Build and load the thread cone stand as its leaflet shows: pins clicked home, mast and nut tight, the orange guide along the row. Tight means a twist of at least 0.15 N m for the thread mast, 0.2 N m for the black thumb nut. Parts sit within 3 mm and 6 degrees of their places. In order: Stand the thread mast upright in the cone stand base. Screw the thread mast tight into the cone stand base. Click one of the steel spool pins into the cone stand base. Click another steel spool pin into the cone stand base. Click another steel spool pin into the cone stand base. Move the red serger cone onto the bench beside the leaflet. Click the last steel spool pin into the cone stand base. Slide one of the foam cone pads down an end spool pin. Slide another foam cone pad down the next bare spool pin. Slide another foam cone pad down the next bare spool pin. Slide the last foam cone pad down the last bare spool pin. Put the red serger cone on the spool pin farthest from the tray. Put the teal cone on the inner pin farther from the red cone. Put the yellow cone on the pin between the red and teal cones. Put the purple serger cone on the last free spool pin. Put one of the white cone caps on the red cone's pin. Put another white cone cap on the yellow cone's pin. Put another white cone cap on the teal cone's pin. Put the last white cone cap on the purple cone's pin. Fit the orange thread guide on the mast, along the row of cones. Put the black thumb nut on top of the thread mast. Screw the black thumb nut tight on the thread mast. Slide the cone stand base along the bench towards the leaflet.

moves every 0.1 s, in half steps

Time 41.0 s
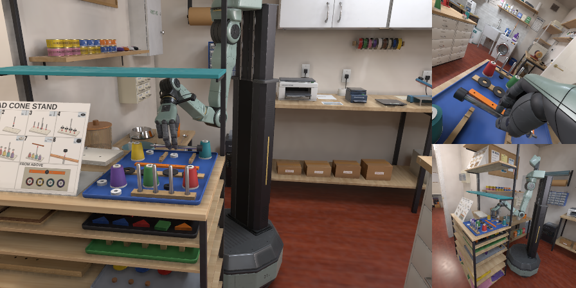C518 R456596556510598485486486402006t519544649i531568650m508569649r486552567e497590650

hold
hold
R487494507500500506500
R471490516501500514500
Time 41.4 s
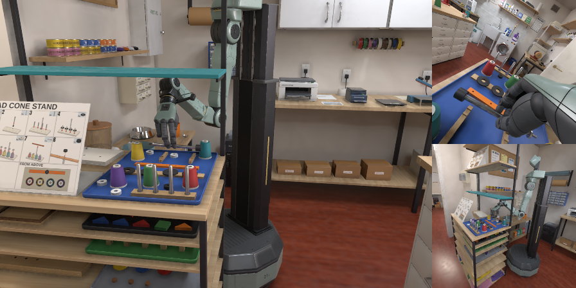C518 R454596557508599485486486402006t519544649i531568650m508569649r486552567e497590650

R456484526504500522500
R443480535504500530500
R435478537505500534500
R431478538505500534500
